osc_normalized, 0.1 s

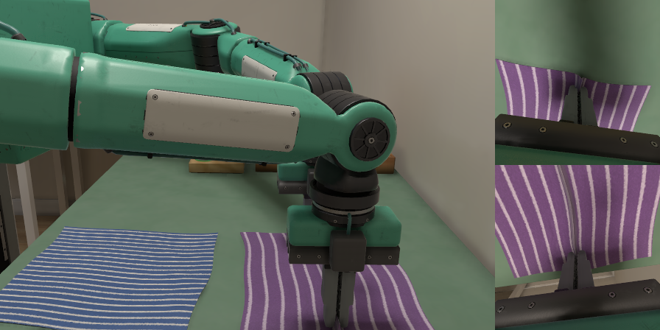R 691 -396 14, 1 0 -100, 99 15 1, 3. L 660 -197 14, 1 0 -100, 99 16 1, 2. Base. Camera 664 -848 321, -15 94 -29, 99 16 1

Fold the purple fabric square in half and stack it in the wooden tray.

[0.000, 0.000, 0.000, 0.000, 0.000, 0.000, 0.95, 0.000, 0.000, 0.000, 0.000, 0.000, 0.000, 1.00, 0.000, 0.000, 0.000]
